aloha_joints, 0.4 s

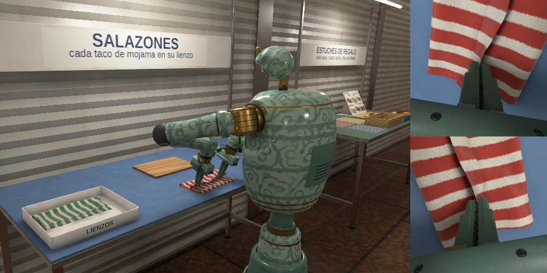R joints 14 -5 -28 112 137 129 69, 406 -31 38, 27 21 -94, 96 4 28, 2. L joints 80 37 -108 120 75 -89 33, 395 139 36, 29 2 -96, -96 -6 -29, 2. Torso joints 403. Base. Camera -756 1182 643, 71 -67 -24, -68 -73 2
[1.398, 0.643, -1.891, 2.096, 1.307, -1.558, 0.579, 0.02, 0.239, -0.095, -0.489, 1.953, 2.387, 2.254, 1.204, 0.02, 0.403, 0.000, 0.000, 0.000]

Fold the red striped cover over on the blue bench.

[1.377, 0.638, -1.890, 2.056, 1.325, -1.522, 0.532, 0.00, 0.231, -0.101, -0.475, 1.921, 2.401, 2.248, 1.199, 0.00, 0.403, 0.000, 0.000, 0.000]
